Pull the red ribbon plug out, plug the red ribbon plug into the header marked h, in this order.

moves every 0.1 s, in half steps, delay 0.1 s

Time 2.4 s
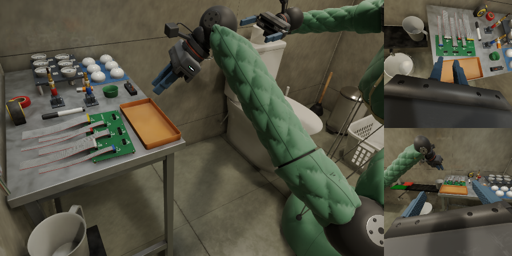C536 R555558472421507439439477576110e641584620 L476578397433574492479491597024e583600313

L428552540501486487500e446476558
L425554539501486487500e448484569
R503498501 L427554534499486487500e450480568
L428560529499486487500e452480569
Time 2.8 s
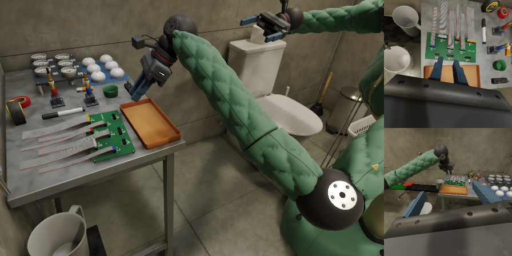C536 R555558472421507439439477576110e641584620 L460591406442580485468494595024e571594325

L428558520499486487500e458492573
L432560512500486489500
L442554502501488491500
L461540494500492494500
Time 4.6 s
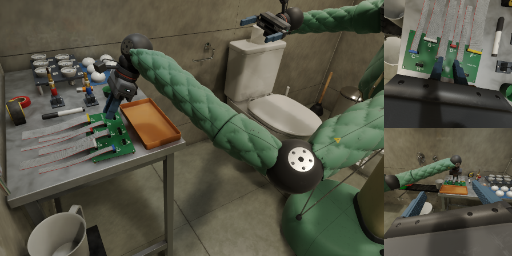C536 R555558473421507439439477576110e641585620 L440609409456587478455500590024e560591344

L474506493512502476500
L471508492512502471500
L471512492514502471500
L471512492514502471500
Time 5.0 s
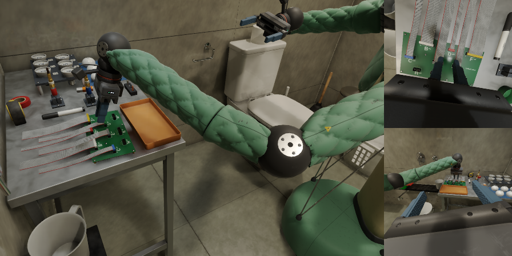C536 R555558473421507439439477576110e641585620 L433611407473595486456501590024e556588352

L473518492514500471500
L477520496515500472500
L488520498511502478500
L497516499507502486500
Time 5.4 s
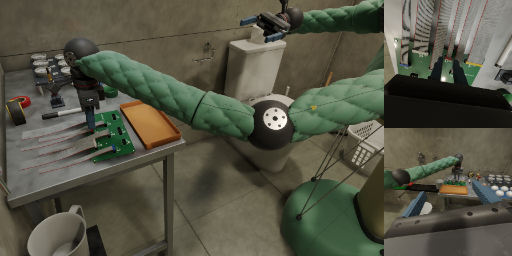C536 R555558473421507439439477576110e641585620 L427617406495600498457500590024e550580365

L502514499503500492500
L503510501
L503506501
hold
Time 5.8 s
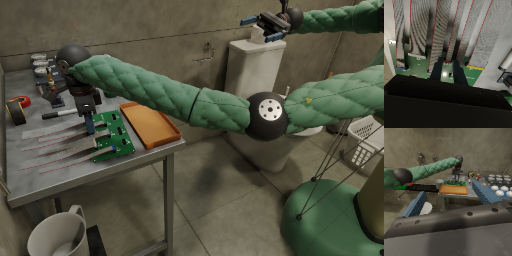C536 R555558473421507439439477576110e641584620 L427620406501600500458500591024e548578371

hold
L504496500501500502476
hold
hold
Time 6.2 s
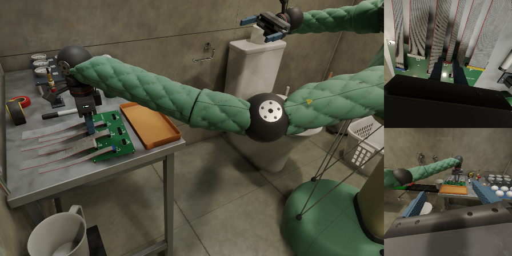C536 R555558473421507439439477576110e641584620 L427621406500600500458500591024e548578370

hold
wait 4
L503488501
L503480501
L504474500
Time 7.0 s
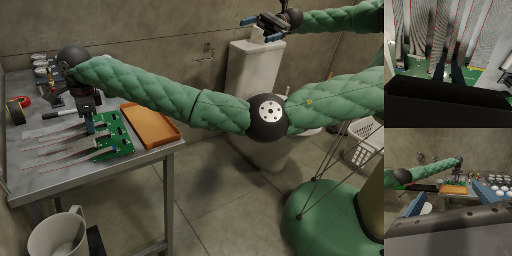C536 R555558473421507439439477576110e641584620 L427620406500600500458500591016e548578370

L506468500
L516472496
L527478491
L545484482
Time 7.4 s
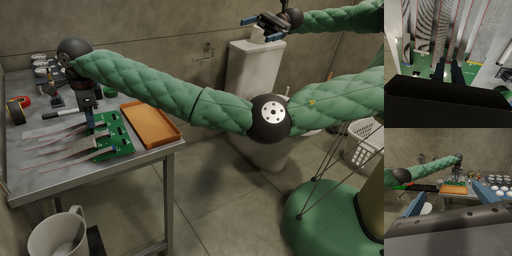C536 R555558473421507439439477576110e641584620 L429615405499600500458500591016e549577367

L560486473
L573492468e529546443
L576496469
L572502471
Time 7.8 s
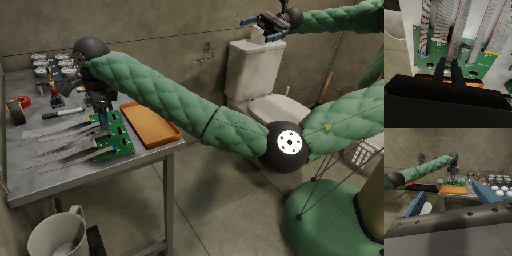C536 R555558473421507439439477576110e641584620 L442613400499600500458499591016e555586353

L563506475e524508443
L547512483e517498456
L529512491
L514512498
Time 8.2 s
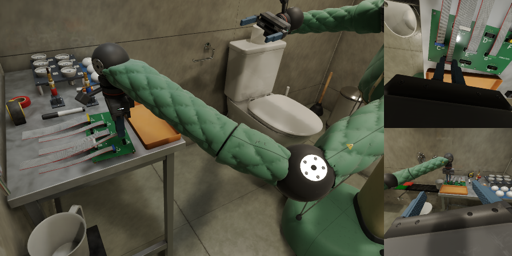C536 R555558472421507439439477576110e641584620 L453615395499600500458500591016e562590338

L506510498
L502508499
L503506501
L503506501
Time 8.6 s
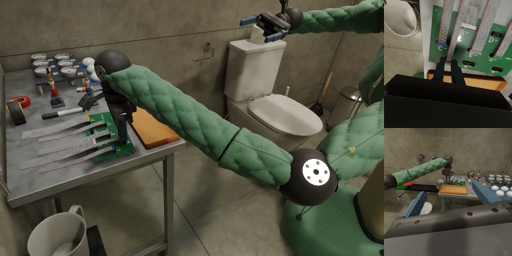C536 R555558472421507439439477576110e641584620 L454618394500600500458500591016e563591336

L503506501
L504504500
hold
hold
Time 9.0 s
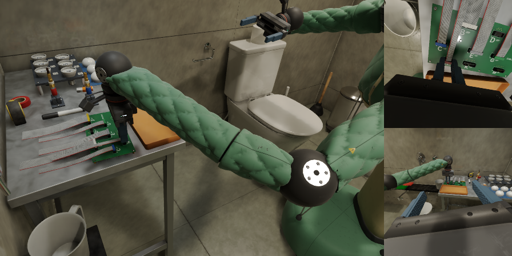C536 R555558473421507439439477576110e641584620 L454619395499600500458499591016e564592336

L502506499
L502510499
L502514499
L502518499
L502516499
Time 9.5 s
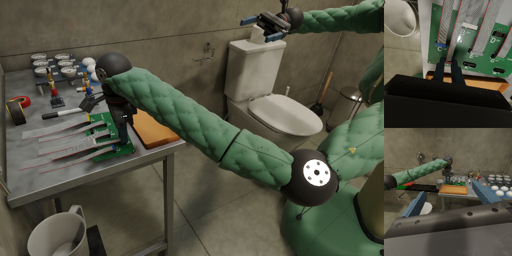C536 R555558473421507439439477576110e641584620 L454620395499600500458499591016e564592337

hold
hold
hold
L502504499
L502498499499500498510
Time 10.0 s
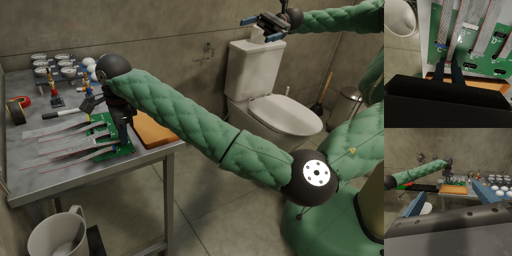C536 R555558473421507439439477576110e641585620 L454621395500600500458499591016e564592337

L502498499500500500505
hold
L504494500498500501500
hold
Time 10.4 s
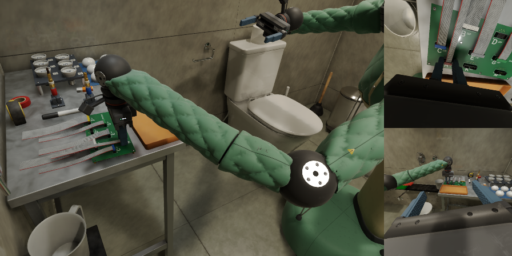C536 R555558472421507439439477576110e641584620 L454621394500600500458500591021e564592337

L503484503
L503478501
L503482501500500500488
L503492501
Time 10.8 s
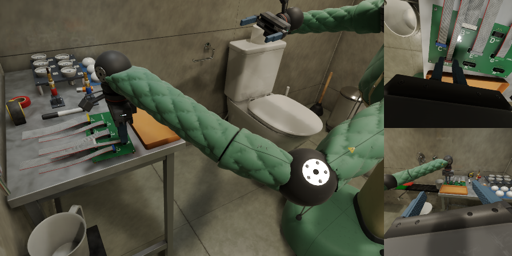C536 R555558473421507439439477576110e641584620 L454618394500600500458500591011e563591337

hold
hold
L503498501
L503502501
L503506501
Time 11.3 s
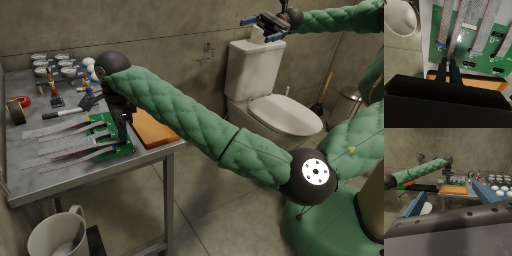C536 R555558472421507439439477576110e641584620 L454619394500600500458500591008e563591337

L503508501
L503508501
L503512501
L503514501
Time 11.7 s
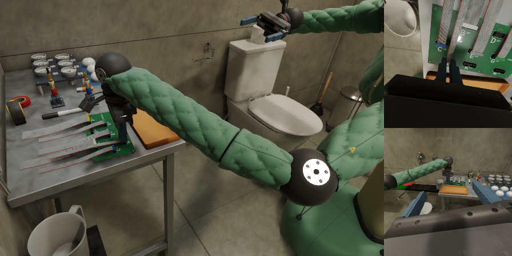C536 R555558473421507439439477576110e641584620 L454620394500600500458500591008e564592337

L503516501
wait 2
L503500501
L503484501501500502514
L505464502496500510500
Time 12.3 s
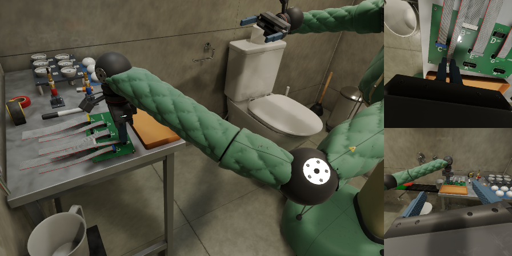C536 R555558473421507439439477576110e641585620 L454620394500600500458500591008e563591337

L510444503490500519540
L518436508489500526540
L524438512488500529540e510498481
L532444515487500531538e511502480
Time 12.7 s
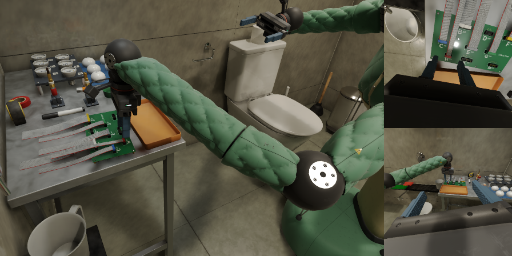C536 R555558472421507439439477576110e641584620 L455610395488599494458500591054e565589332

L538450519485500532535
L542456520485500532500
L543460521486500529500e509486475
L542466520487500527500e507474474
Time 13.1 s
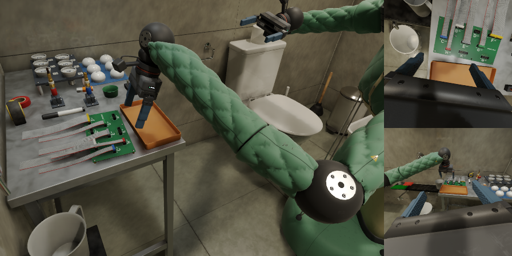C536 R555558473421507439439477576110e641584620 L463600399464592484458500591110e569589324

L535472516489500522500e504480483
L522484511
L508494503499500503500
hold
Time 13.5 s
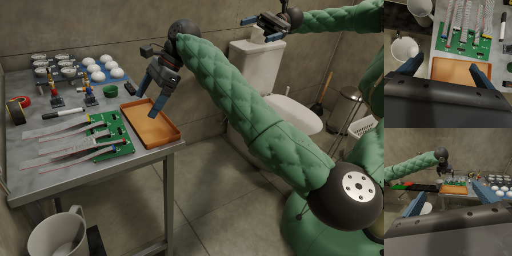C536 R555558472421507439439477576110e641584620 L470594402451584477458500591110e571584319

L503496501
hold
hold
L503494503
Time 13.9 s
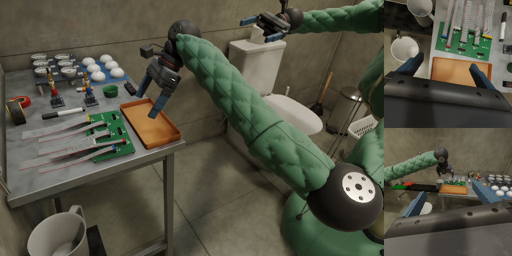C536 R555558472421507439439477576110e641584620 L470595402451584477457500590110e571584319

L503494503
hold
hold
hold
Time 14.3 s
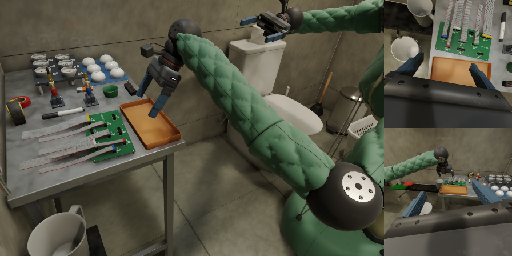C536 R555558473421507439439477576110e641584620 L470594402451584477457500591110e571584319

hold
hold
hold
hold
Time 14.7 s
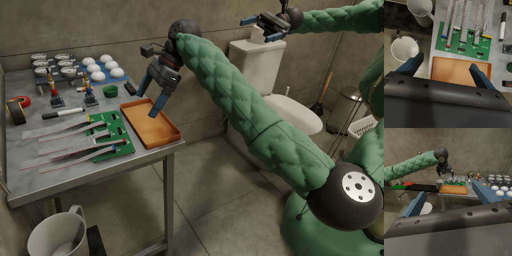C536 R555558473421507439439477576110e641584620 L470594402451584477457500591110e571584319

hold
hold
hold
hold
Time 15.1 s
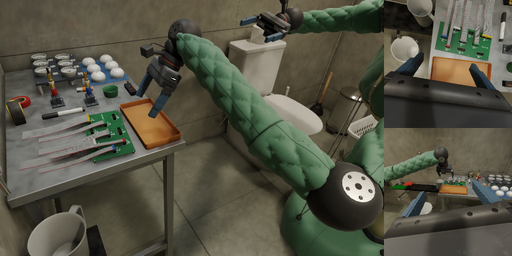C536 R555558473421507439439477576110e641584620 L470594402451584477457500591110e571584319

done
